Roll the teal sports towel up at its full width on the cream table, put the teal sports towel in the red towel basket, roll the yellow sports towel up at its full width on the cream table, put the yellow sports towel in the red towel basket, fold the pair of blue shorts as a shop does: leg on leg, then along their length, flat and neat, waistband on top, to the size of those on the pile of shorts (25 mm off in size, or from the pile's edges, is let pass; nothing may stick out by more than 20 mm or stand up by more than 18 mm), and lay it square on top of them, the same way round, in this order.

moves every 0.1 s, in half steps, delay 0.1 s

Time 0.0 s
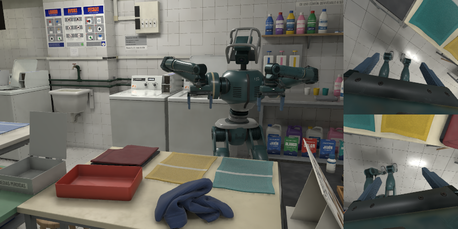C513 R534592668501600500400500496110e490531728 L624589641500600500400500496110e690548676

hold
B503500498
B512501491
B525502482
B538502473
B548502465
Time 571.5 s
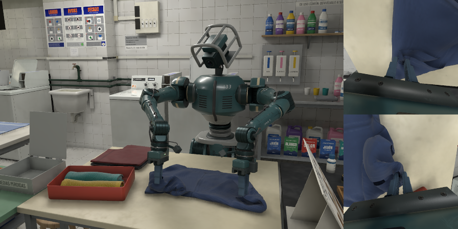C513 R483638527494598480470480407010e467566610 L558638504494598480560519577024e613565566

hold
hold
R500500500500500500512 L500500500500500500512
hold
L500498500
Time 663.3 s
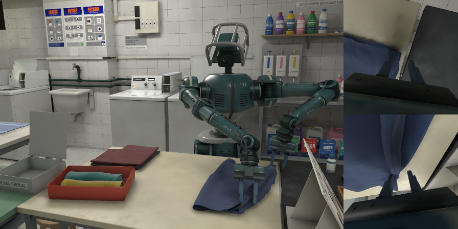C513 R566645500488585449597500477036e530576586 L617643581485599505594516471042e685559611

R512496498 L515498493496500490500
R509484505500498500500 L508486497496500490500
R506468511502498500500 L500470498496500490500
R500460514504498499500 L495462497496500490500e485472494
R498462514506500499500e479464495 L495462497499502492500e487472496
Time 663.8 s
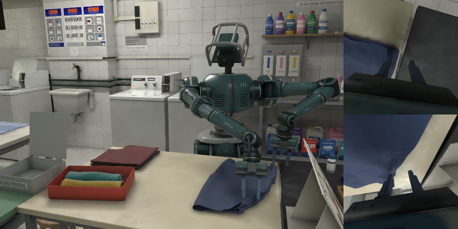C513 R568640501489585448598500480040e529573586 L619639580493600502595507471045e684556611

R503462516506500497500 L496464499499500492500e487474496
R502462514504500499500 L496464499497500492500
R500478510504500499500 L496478499
hold
R500500500 L502500500
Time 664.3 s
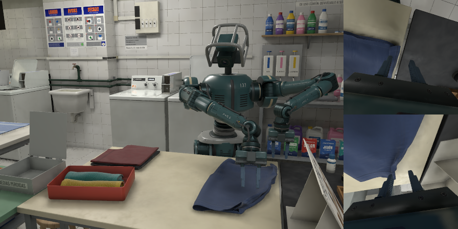C513 R568632504490587451598500480040e524565585 L618632579499600500595501470045e682550610

hold
B500500499
L500500500500500498500 B501500489
B503501471
B505501454
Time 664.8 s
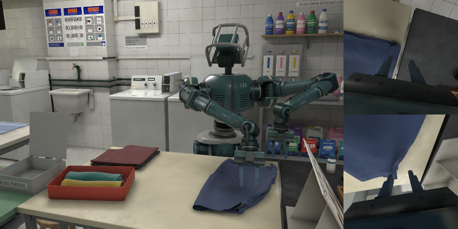C513 R565632504489587451598500478040e523565585 L616632578500600500595500468045e681550609

B506501444
B505501444
B504501453
B503501471
hold
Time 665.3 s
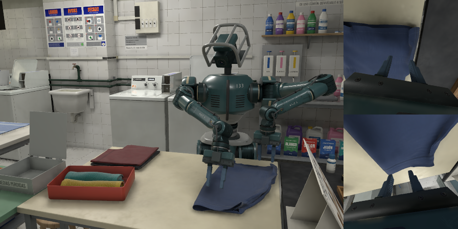C513 R534632505481587454592500461040e508565593 L598632570500600500587500452045e667550588

hold
hold
hold
hold
hold
hold
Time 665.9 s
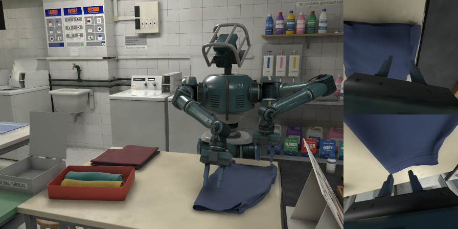C513 R533632505480587454592500460040e507565594 L598632569500600500587500451045e666550586

R500494514501510496500 L504492499500486500500
R501486528505522491503 L508486497500472500500
R502480536506528487500 L508482497500464500500
R504482538506528487500 L508482497500464500503
R502484536506526487500 L508482497500464500500
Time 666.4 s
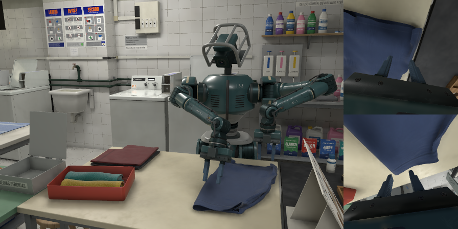C513 R534630511480589460585495447043e504562594 L599629569500600500595500469045e667549587

R502482536506526489500 L508482497500464500500
R502484536506528489500 L510484496500464500500e508486509
R504484536506528489504 L510484496500464500500
R502482536506526487500 L510482498500464500500
R502482536506526487504 L508482499500464500503
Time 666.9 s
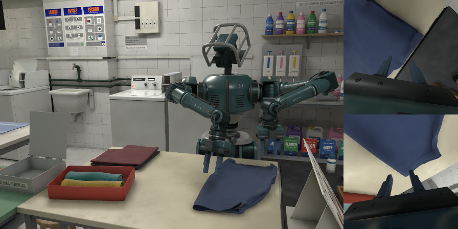C513 R534625521480593469568491428047e500557596 L601625568500600500600500501048e670547589

R502482536506526489500e483478509 L508482497500466500500
R504484536506526489500 L508484497500466500500
R504484536506528489500 L510484496500464500500
R504484536506528487500 L510482496500464498500e503486508
R504482536506526487500 L508482497500464498500e503484508
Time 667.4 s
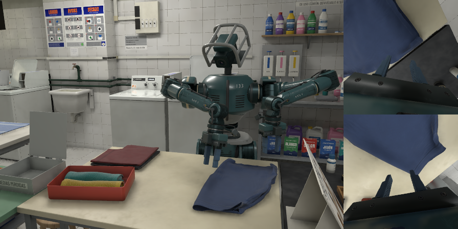C513 R535620531485597479545488412048e493552598 L604620567500600500593500536051e672545592

R502482536506526487504 L508484497500466500500e503488508
R504482534506526489500 L510484496500466500500
R506484534506528489505 L510482496500464500503
R506482536506526489500 L508482497500464500500
R504482536506526487500 L508482497500464500500
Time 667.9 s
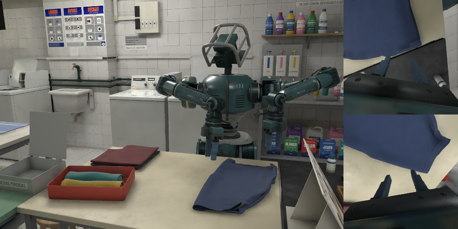C513 R535616539491599486524489404053e489549600 L606615566500600500579500561054e673543594

R504482534506526487500 L508482497500464500500
R503484532506526489500 L508484497500468500500
R502490522505516493500 L506490497500480500500
hold
hold
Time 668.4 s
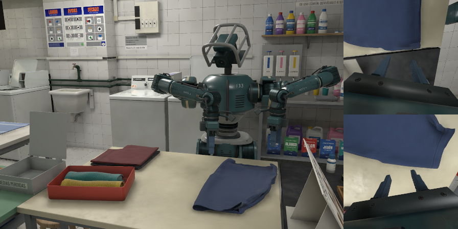C513 R536612547497600492504492400053e483547603 L607612565500600500561500579054e675541595

hold
R516508522500504500500e500490502 L500510510500496500500e500496502
R530516544500508500503e501488504 L497518521500492500500e503496504
R537520555500510500500e499490504 L498520525498490500500
R535522555502512498500 L498520525498490500500
R535520555502512498500 L496520523498488502500
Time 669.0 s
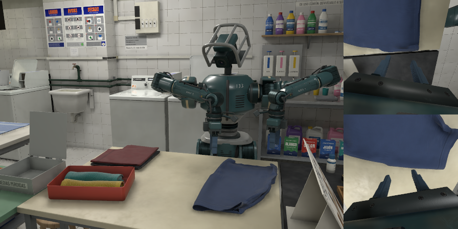C513 R541615554497600492500492400056e483546604 L607615569500600499557501582054e675541596

R535522555502510500500 L496520525500488502500
R537520555502510500500 L498520525500490500500
R537520555502510500500e513494496 L498520525500490500500
R535520555502510498500e515494495 L498520523498490500500
R535520553502510498500 L498520523498490502500
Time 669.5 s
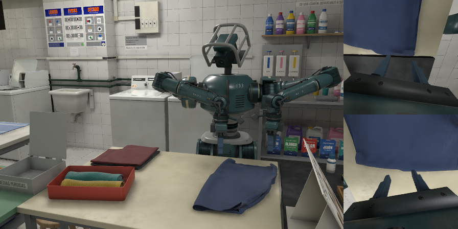C513 R550620568497600493490493401056e485545603 L607620575499600498549502587054e676542596

R535522555500512500500 L498520523498490502500e506516499
R537522555500512500500 L498520525500490500500e507524495
R535520555502510500500 L498520525500488500500e505520495
R535520553502510498500 L498522523498488500500
R535520555502510498500 L498522523498490500500
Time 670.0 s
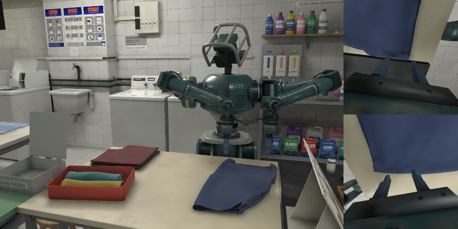C513 R560626584498600494479494402056e492545601 L606626582499600497539503592054e677547595

R537520555502510498500 L498520525498490500500
R537520555502510500500 L498520525498490502500
R533520551500510500500 L498518523500490502500
R522512533500506500500e523498494 L498512514500494500500
Re510496498
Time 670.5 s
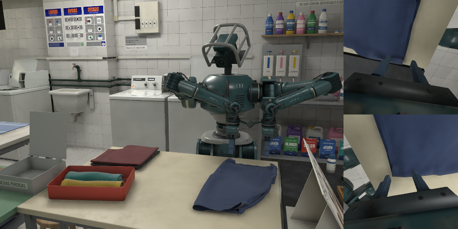C513 R569631598498600495470494405056e500546598 L605631588498600496531505595054e676549594

R500500500
hold
R500504500500500500503 L500502500
R500518502 L500518498
R501534504 L500534498
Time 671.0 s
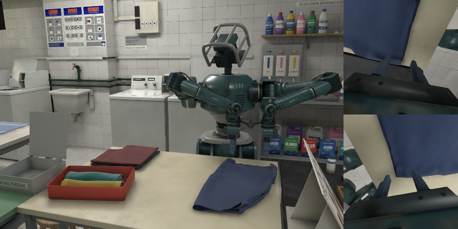C513 R569632599498600495470494405059e500546598 L605631588498600495530505595054e676549594

R501542506 L500542498e498532488
R501542506 L500542498e500540490
R501536504 L500534498e503540493
R500526500 L500526498e501530496
R500522498 L500520498
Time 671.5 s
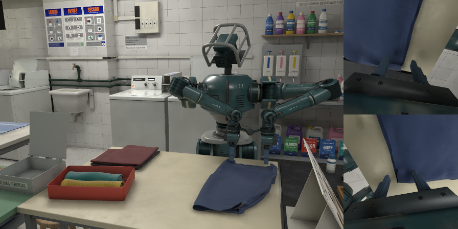C513 R569641600498600495470495405059e503551596 L605641587498600496531505595054e675556591

R500520498 L500520498
R500520498 L500520498
R500520498 L500522500
R498522500e506508497 L500522500
R498520500e504508497 L500518500
